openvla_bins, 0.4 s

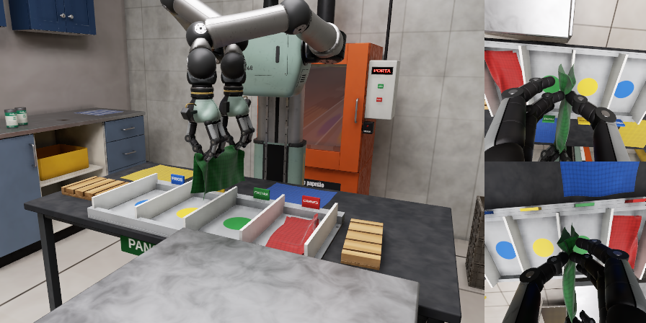R -27 -58 1180, -1 97 25, 90 12 -43, 0, tips 0 -4 144, 23 25 147, 0 14 145, -23 25 146. L -104 -23 1020, -1 97 25, -89 -12 44, 0, tips 0 9 144, 23 -25 147, 0 -8 145, -23 -25 146. Base. Camera 460, 1 -97 -25

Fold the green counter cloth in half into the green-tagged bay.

128 135 130 128 128 128 0 128 128 128 128 128 128 128 128 128 128 128 128 129 136 129 128 128 128 0 128 128 128 128 128 128 128 128 128 128 128 128 128 128 128
